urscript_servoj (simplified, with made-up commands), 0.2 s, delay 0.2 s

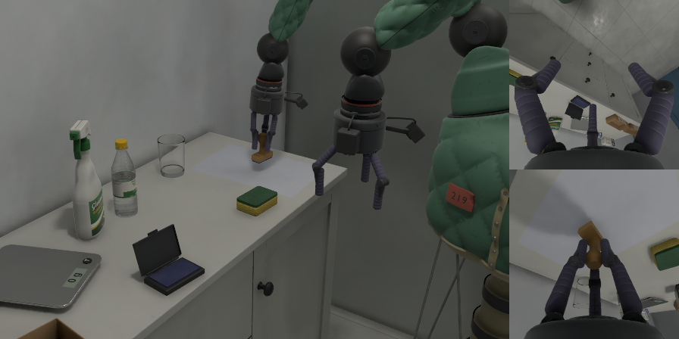R joints 55 25 11 107 -22 18 -53, 324 -556 69, 10 -1 -99, -29 96 -4, 24. L joints -24 35 16 94 -26 47 43, 495 -19 208, 0 0 -100, 0 100 0, 102. Torso joints 287. Camera 1171 713 708, -50 -76 -42, -84 54 2
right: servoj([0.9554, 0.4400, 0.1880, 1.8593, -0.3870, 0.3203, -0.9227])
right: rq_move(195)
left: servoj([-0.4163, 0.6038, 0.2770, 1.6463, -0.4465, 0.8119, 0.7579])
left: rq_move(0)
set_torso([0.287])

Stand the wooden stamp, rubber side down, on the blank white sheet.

right: servoj([0.9589, 0.4493, 0.1945, 1.8524, -0.4031, 0.3088, -0.9092])
right: rq_move(255)
left: servoj([-0.4162, 0.6029, 0.2772, 1.6473, -0.4470, 0.8117, 0.7583])
